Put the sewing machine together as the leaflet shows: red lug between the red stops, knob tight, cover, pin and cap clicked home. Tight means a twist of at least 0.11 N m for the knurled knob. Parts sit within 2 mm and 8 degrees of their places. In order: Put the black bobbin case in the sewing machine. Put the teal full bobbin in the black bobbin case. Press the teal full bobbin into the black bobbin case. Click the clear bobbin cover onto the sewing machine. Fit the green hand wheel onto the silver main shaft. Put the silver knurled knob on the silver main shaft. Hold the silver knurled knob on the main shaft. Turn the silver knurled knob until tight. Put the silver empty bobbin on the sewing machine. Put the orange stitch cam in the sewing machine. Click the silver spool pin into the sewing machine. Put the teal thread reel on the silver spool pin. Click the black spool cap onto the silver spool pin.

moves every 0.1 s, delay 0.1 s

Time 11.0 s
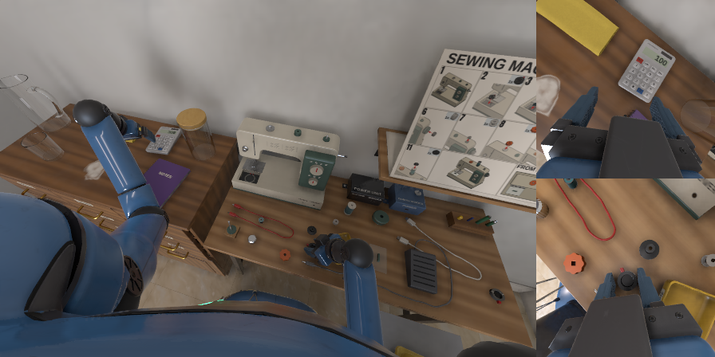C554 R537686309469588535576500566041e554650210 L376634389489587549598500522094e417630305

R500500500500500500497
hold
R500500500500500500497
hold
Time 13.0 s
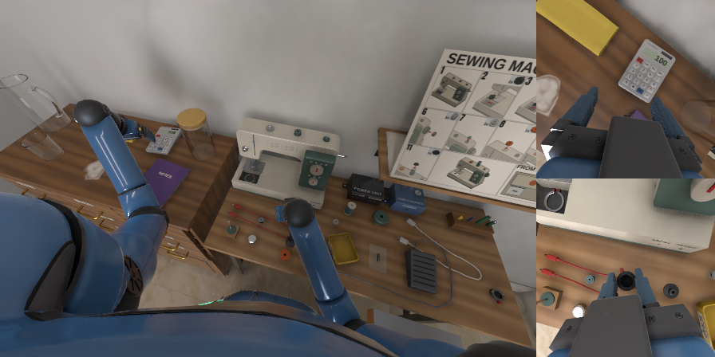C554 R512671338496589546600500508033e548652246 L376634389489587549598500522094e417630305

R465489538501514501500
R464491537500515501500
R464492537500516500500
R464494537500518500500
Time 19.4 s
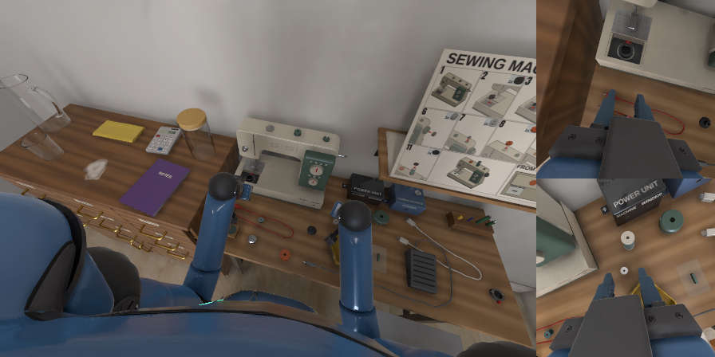C554 R567664328524587542586501449044e554653236 L476661348510588547597501477036e450653259

R548500474 L528524469500514500500
R548500474500501499500 L524520473499511500500
R548500474 L517515481499508499500
R549500474 L510509489499505499500
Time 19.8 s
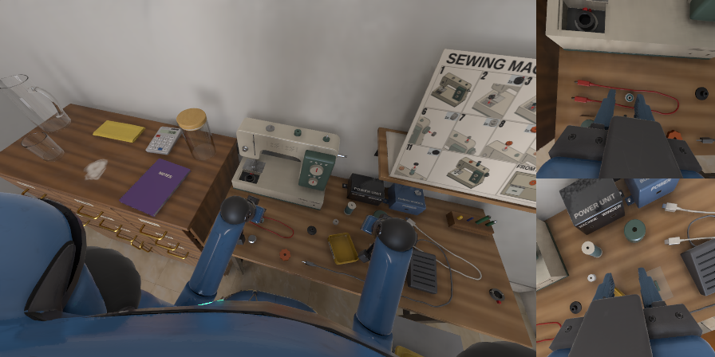C554 R588664317525587542586501449044e552653227 L488671335519588544591501460036e444653246

R549500474
R547500475 L501500500500501500500
R545500476500500499500
R537500480 L500500500
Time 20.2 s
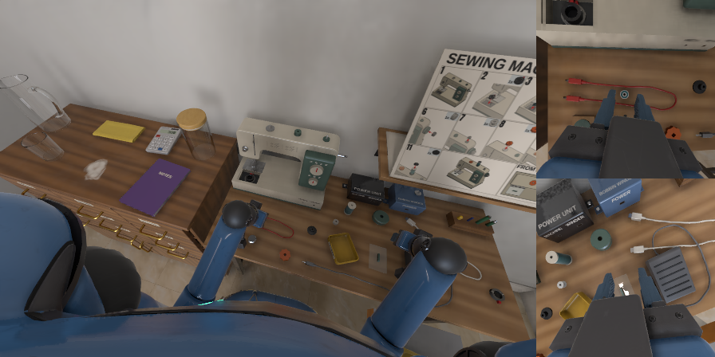C554 R609664306525587543586501449044e550653228 L490672333521588543590500457036e443652244

R527500486500501499500
R516501492
R507500497
hold
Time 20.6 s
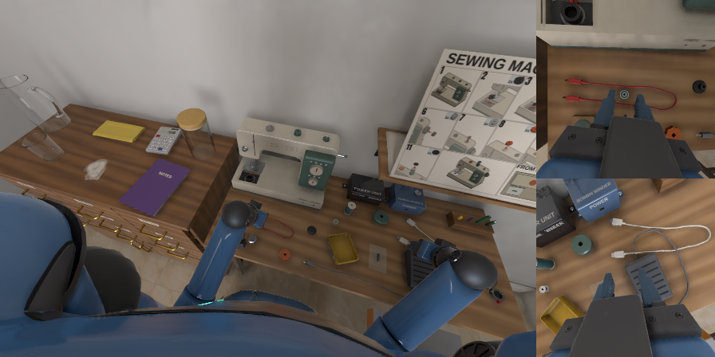C554 R619664301525587543586500448044e551653231 L490672333521588543590500456036e443652244

hold
hold
L501506502
L503514504
L504521505
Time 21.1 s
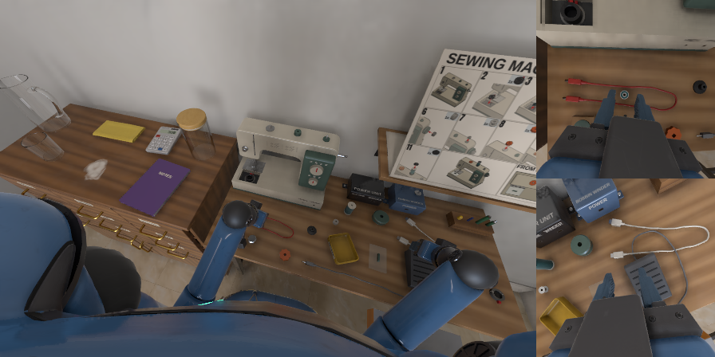C554 R619664301526587543585500448044e551653231 L490672334521588543590500456036e443652244

L504523506
L503520505
L502514503
L501507501
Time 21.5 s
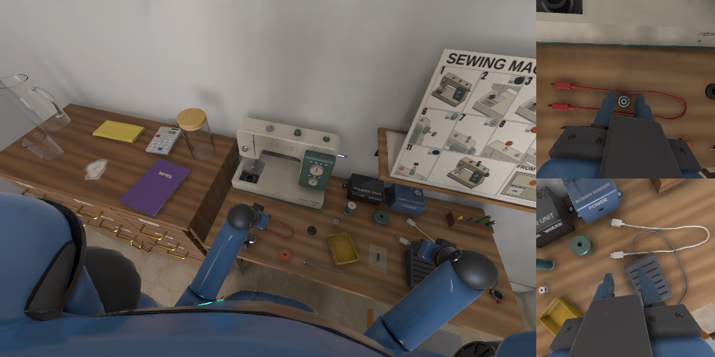C554 R619664301526587543585500448044e551653231 L492682336520588543590500457036e443652244

hold
hold
L500499500500500500497
L500500500500500500508
hold
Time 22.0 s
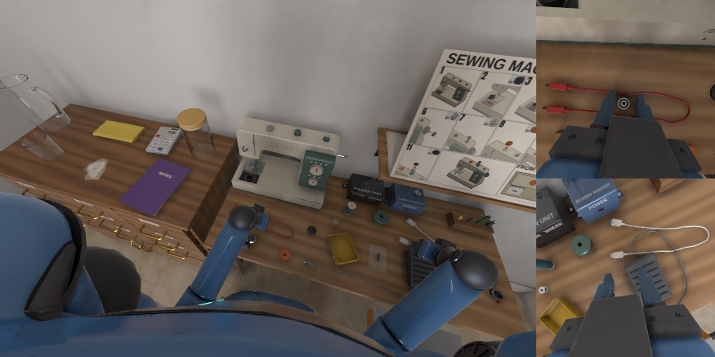C554 R619664301526587543585500448044e551653231 L492684336520588543590500457036e443652243

L500500500500499500497
hold
L500499500500500500500
L500499500500500500508
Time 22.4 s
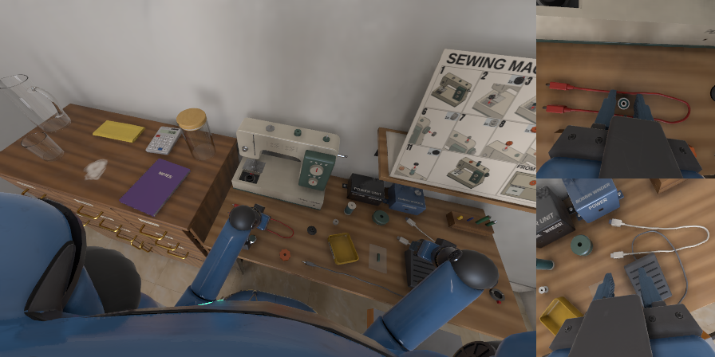C554 R619664301526587543585500448044e551653231 L492684336520588543590500457034e443652243

hold
L500500500500500500497
hold
hold
hold
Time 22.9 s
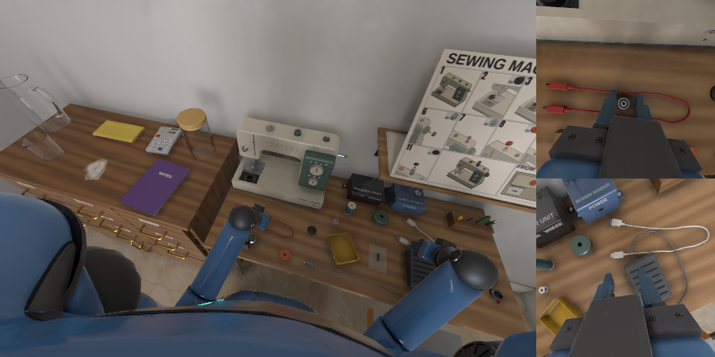C554 R619664301526587543585500448044e551653231 L492684336520588543590500457032e443652244

L500500500500500500497
hold
L500500500500500500497
hold
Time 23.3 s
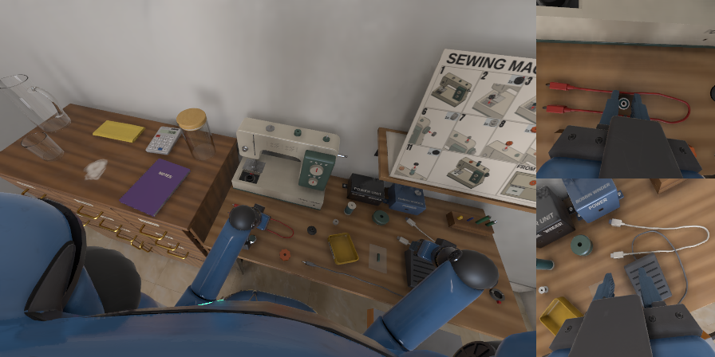C554 R619664301526587543585500448044e551653231 L492684337520588543590500457025e443652244

L500499500500500500497
hold
hold
L500500500
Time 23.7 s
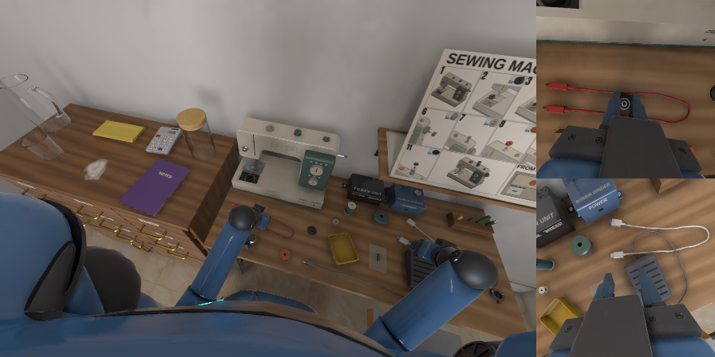C554 R619664301526587543585500448044e551653231 L492684337520588543590500457020e443652244

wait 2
L500489500
L499478503
L493473517500496500500
L485474532500492500500
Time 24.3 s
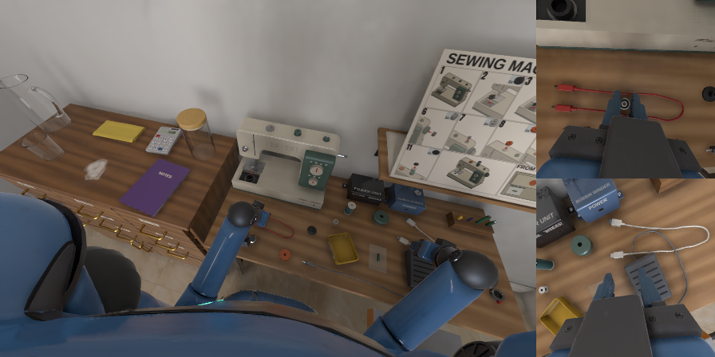C554 R619664301526587543585500448044e551653231 L491678338520588543591500458020e444653245

L482475542500491500500
L481478546500492500500
L481481548500494501500
L481486549500496501500
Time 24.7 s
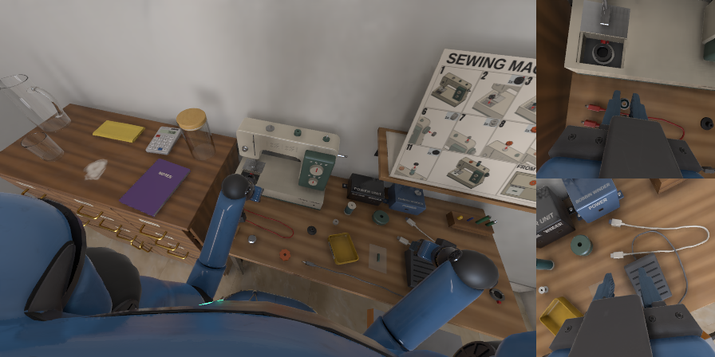C554 R619664301526587543585500448044e551653231 L483668356515588545595500469020e451653260

L485491548500497500500
L489497544
L495503533
L501506521
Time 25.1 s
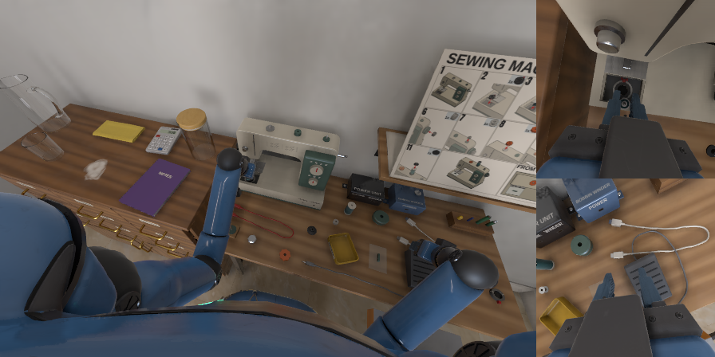C554 R619664300526587543585500448044e551653231 L477665376513588545596500473020e454650279

L503504510
hold
hold
hold
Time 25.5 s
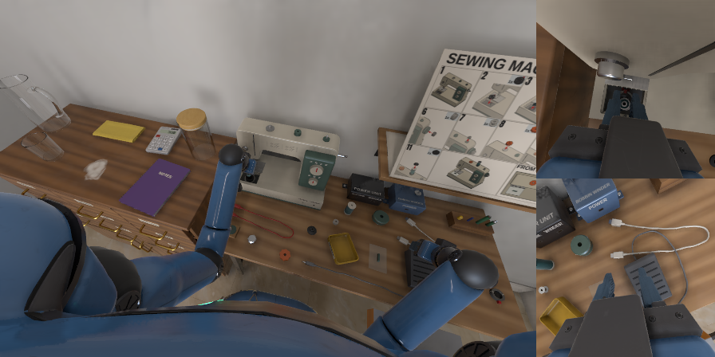C554 R619664301526587543585500448044e551653231 L477666380513588545596500473020e454648283

L500501500
L500503500
L500504499
L500505499500499501500
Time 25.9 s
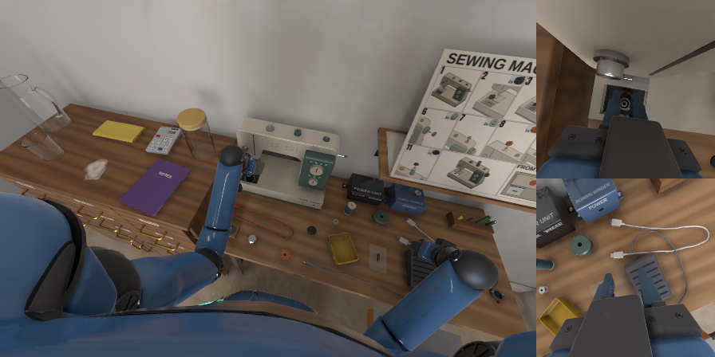C554 R619664301526587543585500448044e551653231 L478667380513588546596500473020e454648282

L500505500
L501505500
L500505500501500500500
L500505500
